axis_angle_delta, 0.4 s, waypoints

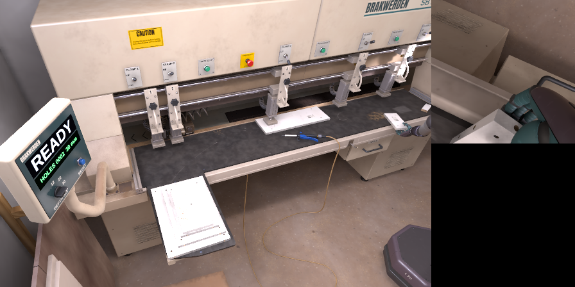R 669 -203 8, 88 -47 0, 0 0 -100, 32, tips 15 24 124, 21 70 125, 4 70 125, -12 71 122, -27 73 109. Base. Camera -182 1914 1327, 67 -38 -64, -49 -87 0

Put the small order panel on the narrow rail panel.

position: 0.2 -0.1 0.0; gripper: 2.2; thumb: 0.0 0.5 0.0; index: 0.0 -0.5 0.0; middle: 0.0 -0.5 0.0; ring: 0.0 -0.5 0.0; little: 0.0 -0.5 0.0
